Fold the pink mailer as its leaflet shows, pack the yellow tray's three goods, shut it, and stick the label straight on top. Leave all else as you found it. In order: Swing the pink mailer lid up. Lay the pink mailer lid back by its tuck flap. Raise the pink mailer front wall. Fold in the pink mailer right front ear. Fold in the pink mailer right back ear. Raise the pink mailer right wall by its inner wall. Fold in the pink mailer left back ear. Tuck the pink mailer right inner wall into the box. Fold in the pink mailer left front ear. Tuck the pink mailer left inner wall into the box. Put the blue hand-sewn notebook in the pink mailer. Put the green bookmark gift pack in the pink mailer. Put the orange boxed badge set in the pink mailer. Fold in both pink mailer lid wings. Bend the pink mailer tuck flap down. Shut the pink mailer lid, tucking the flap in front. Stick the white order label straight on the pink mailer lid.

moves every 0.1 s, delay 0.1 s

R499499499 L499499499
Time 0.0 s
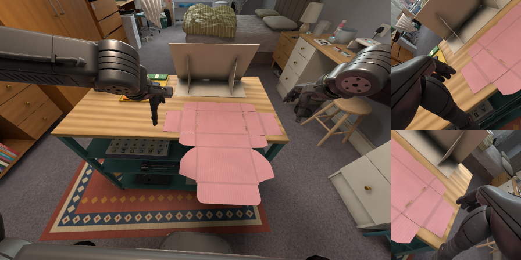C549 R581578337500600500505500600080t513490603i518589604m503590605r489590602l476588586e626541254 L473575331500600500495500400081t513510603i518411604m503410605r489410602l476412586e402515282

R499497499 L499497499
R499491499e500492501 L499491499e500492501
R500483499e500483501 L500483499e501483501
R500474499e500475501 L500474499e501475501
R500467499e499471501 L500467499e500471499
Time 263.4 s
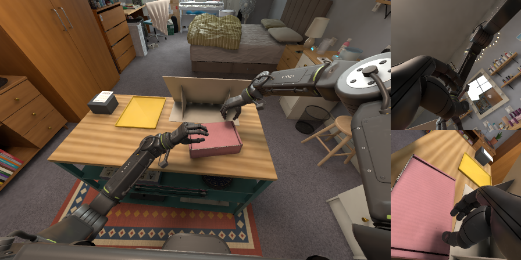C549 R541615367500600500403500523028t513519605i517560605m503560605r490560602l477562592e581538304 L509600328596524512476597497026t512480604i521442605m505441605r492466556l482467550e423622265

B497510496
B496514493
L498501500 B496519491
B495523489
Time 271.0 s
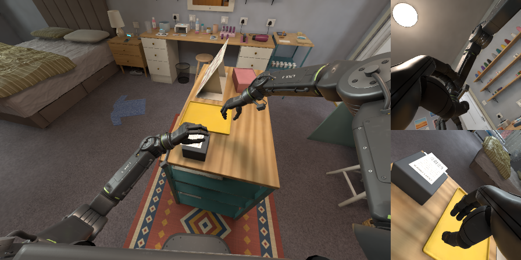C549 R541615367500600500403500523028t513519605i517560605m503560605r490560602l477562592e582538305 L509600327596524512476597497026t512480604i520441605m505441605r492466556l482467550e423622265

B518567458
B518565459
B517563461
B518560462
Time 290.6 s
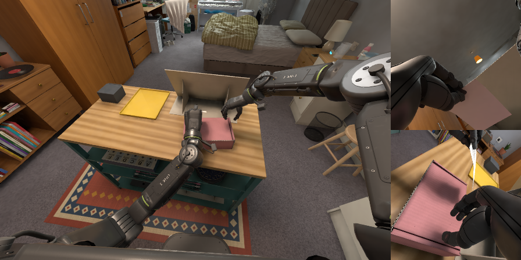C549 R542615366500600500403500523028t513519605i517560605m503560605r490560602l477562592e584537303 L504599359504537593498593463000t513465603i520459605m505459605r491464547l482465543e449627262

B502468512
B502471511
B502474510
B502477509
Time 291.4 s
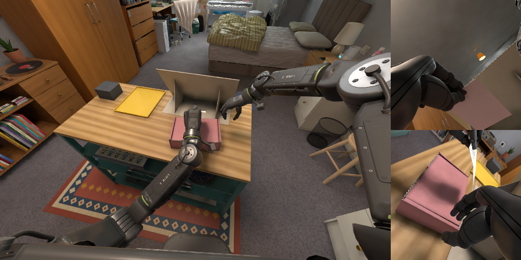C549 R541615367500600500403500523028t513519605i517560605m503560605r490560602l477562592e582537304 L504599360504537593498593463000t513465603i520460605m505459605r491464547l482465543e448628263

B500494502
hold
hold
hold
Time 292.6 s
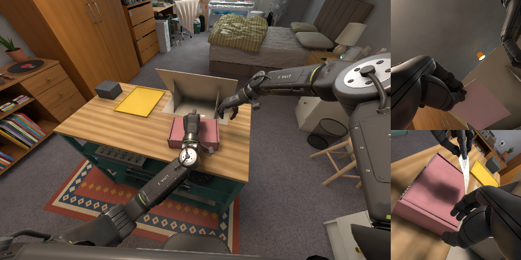C549 R536615368501600500403501525028t513519605i517560605m503560605r490560602l477562592e580538305 L503607361505537593498593463000t513465603i520460605m505459605r491464547l482465543e443626265

R436501517501511501500e471510509 L497533500e491501494
R438503516501510502500e469512509 L498530497499501500500e495504488
R447511513501507502500e473516508 L499526494e497505485
R458518509e477519506 L500523492498501500500
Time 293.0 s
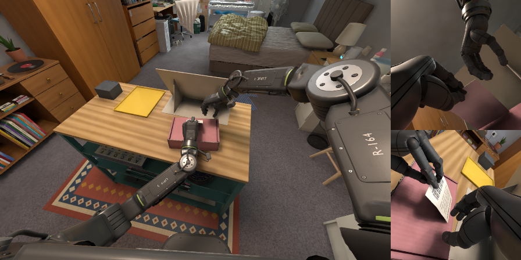C549 R516615373500600500407500537028t513519605i517560605m503560605r490560602l477562592e570543308 L501617361505537593498593463000t513465603i520460605m505459605r491464547l482465543e440626265

R469524506501502501500e483520504 L500520492497500500500
R476527505e487521502 L501518493496500500500
R485528504e492521502 L501512496
R492528503e496521501 L501508498
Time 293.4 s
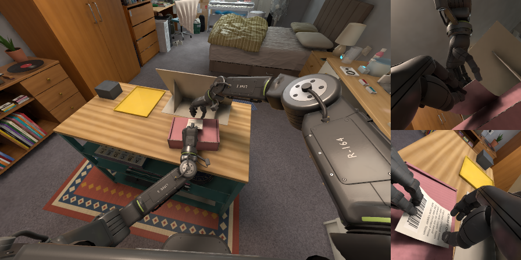C549 R504621374499600500408499540028t513519605i517560605m503560605r490560602l477562592e563551310 L501624358506539592498592461000t513465603i520460605m505459605r491464547l482465543e440627262

R498526503e501517499
R500524502
R501521503
R501518502 Lt506466478
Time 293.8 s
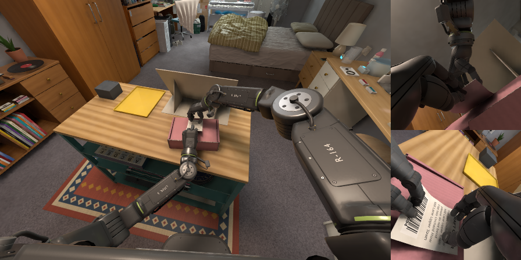C549 R502629375499600501408499540028t513519605i517560605m503560605r490560602l477562592e561559310 L501626357506541591498591459000t513465603i520460605m505459605r491464547l482465543e440627261

L501501501
R501509502
R501509502499500500500
Rm500500501
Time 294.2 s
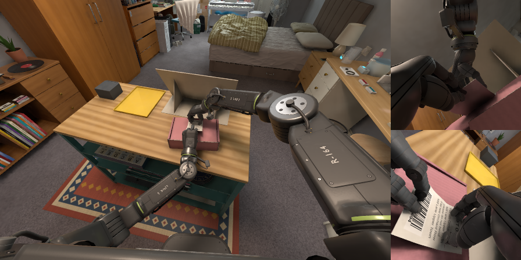C549 R502631375499600501408498540028t512519604i517560605m503560605r490560602l477562592e560561311 L501625357506541591498591459000t513466603i520460605m505459605r491464547l482465543e440627261

R501509502t501499500
hold
R501506499 L501502502
R500500494 L502502503
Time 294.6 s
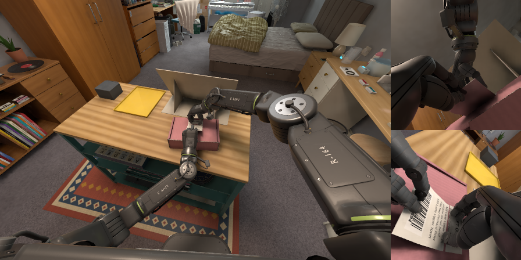C549 R502631375499600501408498540028t512519604i517559605m503560605r490560602l477562592e560562311 L501625357506541591498591459000t513466603i520460605m505459605r491464547l482465543e440627261

R500498487 L502502504
R500499481t503498501 L502502505
R500503481 L501502505
R500510486t504498501e513492499 Le498500498
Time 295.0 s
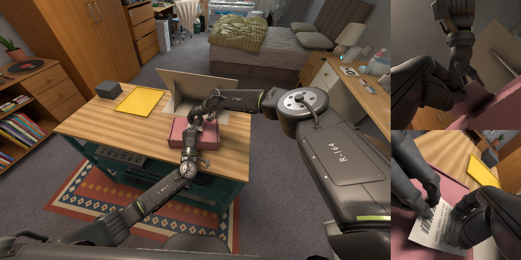C549 R501630371499600501408498540027t510520604i517560605m503560606r490560602l477562592e563558310 L501625358506541591498591459000t512466603i520460605m505458605r491464547l482465543e440627261

R500514492t505497501e509500498 L501501504
hold
Rt506497501i501499500
Rt507496501 Lt507463477
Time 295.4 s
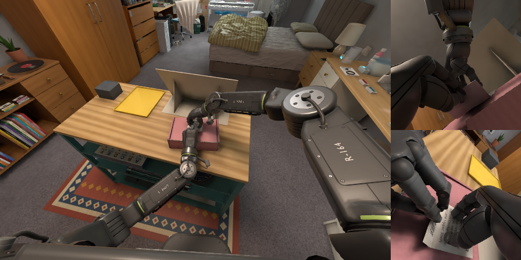C549 R501631368498600502409498541028t510520604i517561605m503560606r490560602l477562592e566557310 L501626358506542591498591458000t511467604i520461604m505459605r491464547l482465543e440627261

Ri502499500
Rt508496501
Rt508496501 L501502502500500500500
Ri501499501
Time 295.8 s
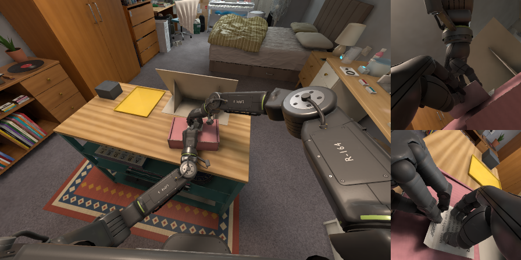C549 R501631368498600501409498540028t511519604i518560605m503560605r490560602l477562592e566557310 L501626358506542591498591458000t511467604i520461604m505460605r491464547l482465543e440627262

hold
hold
L502499502
Rm500501500
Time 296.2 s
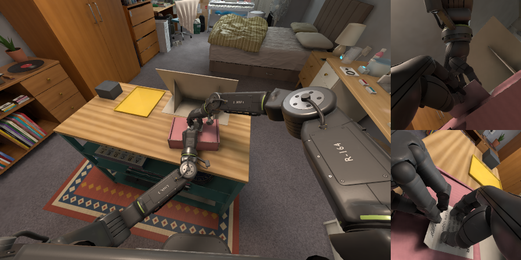C549 R501631368498600501409498540029t515518605i518559606m503559605r490560602l477562592e566557310 L501627358506543590498590457000t511467604i520461604m505460605r491464547l482465543e441628261

Rt503498501 Lt506471485i494517490m498514491
Ri499500500 Lt502489496i498506497m500505497
Rt502498501 Lt500501500i500499500m500499500
Lt500501500i500499500
Rt502498500 Lt500501499i500498500m499498499
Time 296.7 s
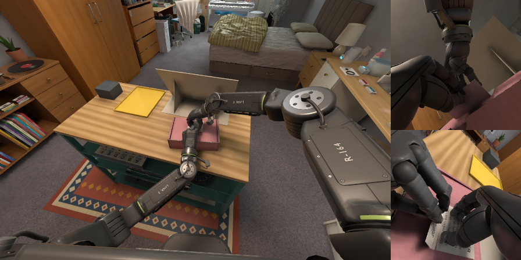C549 R501631368499600501408498540029t514518605i518560606m503560605r490560602l477562592e566557310 L501627358506542590498591458000t511469604i520460605m506459605r491464547l482465543e441628261

R502509501 Lt501500499i500498500m500497500
Rt502497500m500499500 Lt502503499i500493500m500492500r500501501l500500501
Rt501497500 Lt503509500i500486501m500487501r500500503l501502502
Lt503516500i500482501m500483501r500502505l500502504
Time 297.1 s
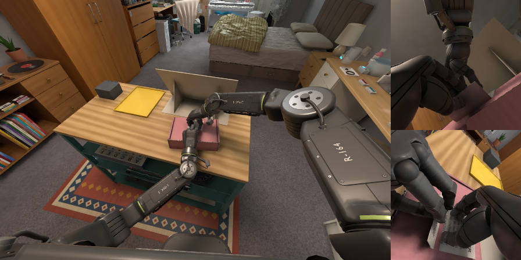C549 R501631368499600501408499540029t514519605i517560606m503560605r490560602l477562592e566557310 L501626358506542591498591458004t510473604i520457605m505455605r491464547l482465543e441627262

Ri501501499 Lt504522500i500480501m500481501r500501503l500501503
Lt505527499i500481500m500482500r501502503l500500502
Rt501498501 Lt505525499r500501503l501500501
Rt500499500 Lt506518498l501500501
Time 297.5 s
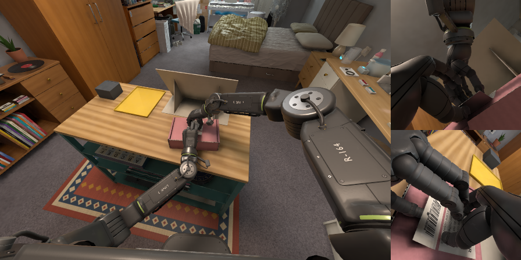C549 R501632368499600501408498540029t513518604i518560605m503560605r490560602l477562592e566557311 L501626358506542591498591458044t511491604i520435606m505434606r491466552l482467547e441628262

Rt500506499i499497500m500499500 Lt505517498r500500502l500500501
Rt501513497i499494499m500497499 Lt506517498l500500501
Rt501517496i499492499m500496499 Lt509518498r500500501l500500501
Lt509518497l500500501
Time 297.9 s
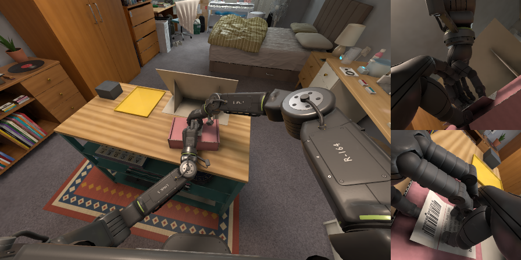C549 R501632368499600501408499540026t513520604i517558604m503560604r490560602l477562592e566558311 L501625358506542591498591459053t511494604i520428605m505428605r492467555l482467548e441627262

Rt500507499i500498500 Lt508518497l500500501
Rt499484504i501507502m500504502 Ll500500501
Rt498480504i501509502 Lt508517496
Rt499480503i501511502m501506503 Lt508516496l501500501
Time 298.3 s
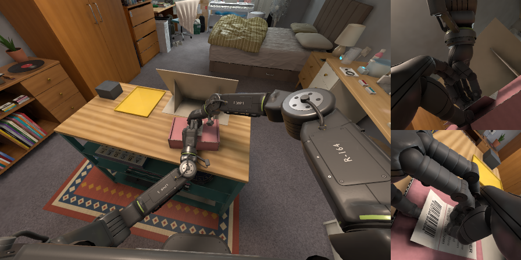C549 R502632368498600501408498540011t513531602i517553604m503556603r490560602l477562592e567558311 L501625358506542591498591458054t512495604i519428605m505428605r492467555l482467549e441627262

Rt499482502 Lt508514497
Rt499484501i500507501m501505502 Lt507512497
Rm500505502 L503505500t504512497
Rt498488501i500502501 L503503497501500500500t503512498
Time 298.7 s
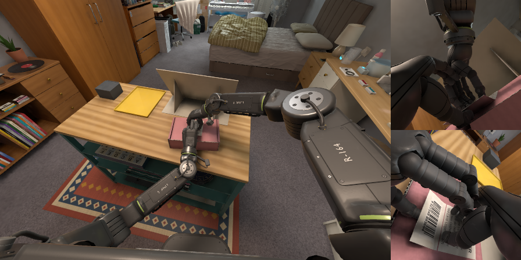C549 R501632368498600501409498540030t513518604i518563606m504559605r490560602l477562592e566558311 L501625359506542591497591458054t513494603i520428605m505428605r492467555l482467550e441627262

Rt498492501m500505502 L502500494t501511498
Rt499496501i499500501 L501499491
Rt499497500i499499499m499505501 L500495488t500510498
Rt499499500 L500491485t501508499
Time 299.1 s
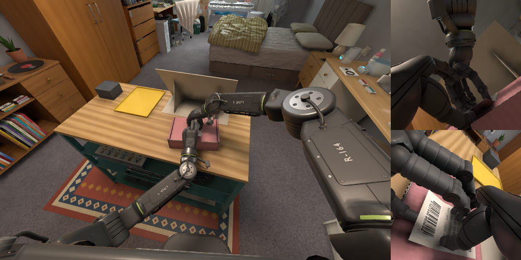C549 R501631368498600501409498540037t513512605i518563606m504560606r490560602l477562592e566557311 L501625356506541591497591459058t515498602i520428605m505428605r492467555l482467550e440628261

Rt499500500i499498499 L500490487t502505499
Rt499501500i500498500 L500493492t498493502
Rt499502500 Lt497488503
Rt499504500 Lt497488503
